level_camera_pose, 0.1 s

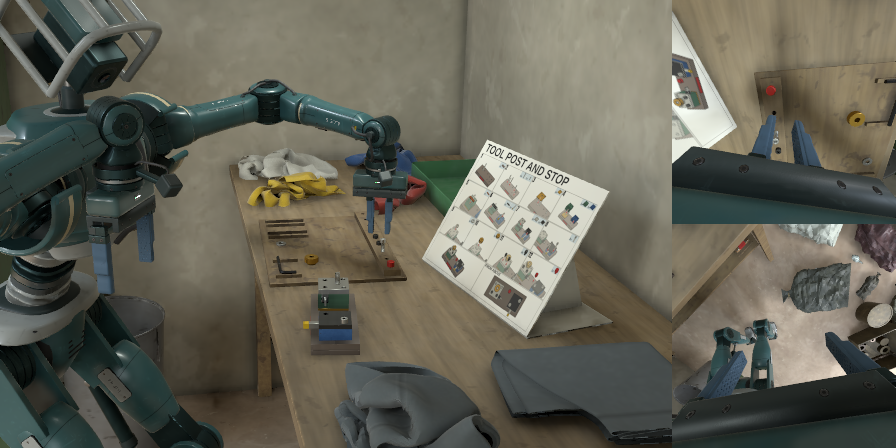R -290 460 1147, 0 100 0, -25 0 -97, 110. L 95 619 1783, 0 100 0, -99 0 16, 24. Base. Camera 1519, 0 32 95, 100 0 0
R427615537500600500475500403110 L524655696500600500401500516024 B500500500

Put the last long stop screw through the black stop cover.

R428615537 L526657707500600501400500507024
